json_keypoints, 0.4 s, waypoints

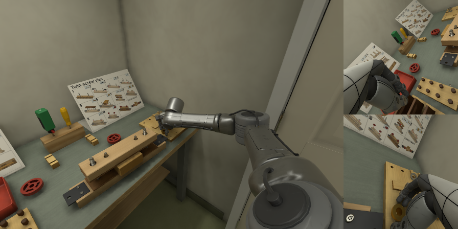R 739 -521 839, 0 0 -100, 96 -29 0, 43, tips 14 21 134, 25 80 135, 7 81 135, -11 44 72. L 573 239 1053, 0 0 -100, -94 34 0, 0, tips 18 -45 134, 26 -55 135, 6 -53 135, -11 -45 65. Base. Head -40 31. Camera 125 -58 1419, 65 -55 -52, -64 -76 0
{"right": {"points": [739.1, -520.7, 958.9, 708.8, -511.5, 839.0, 769.0, -530.0, 838.9], "thumb": [13.7, 21.3, 134.4], "index": [25.3, 80.4, 135.2], "middle": [6.7, 80.7, 135.5], "ring": [-10.7, 43.6, 71.5]}, "left": {"points": [573.7, 239.2, 1172.7, 564.1, 242.7, 1052.7, 582.9, 235.9, 1052.7], "thumb": [17.6, -44.8, 133.6], "index": [25.7, -55.2, 135.3], "middle": [6.2, -53.1, 134.8], "ring": [-11.0, -44.8, 65.3]}, "base": [0.0, 0.0, 0.000], "head": [-0.700, 0.548]}

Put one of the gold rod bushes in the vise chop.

{"right": {"points": [739.1, -520.4, 959.3, 713.9, -512.7, 839.3, 764.2, -528.1, 839.3], "thumb": [14.7, 27.3, 134.4], "index": [25.3, 76.4, 135.3], "middle": [6.7, 75.6, 135.5], "ring": [-10.6, 43.6, 71.6]}, "left": {"points": [573.3, 239.2, 1173.0, 563.7, 242.6, 1053.0, 582.4, 235.7, 1052.9], "thumb": [18.0, -47.7, 132.6], "index": [25.1, -53.4, 134.4], "middle": [6.1, -53.2, 134.3], "ring": [-11.0, -45.1, 65.3]}, "base": [0.1, -0.2, 0.000], "head": [-0.701, 0.548]}
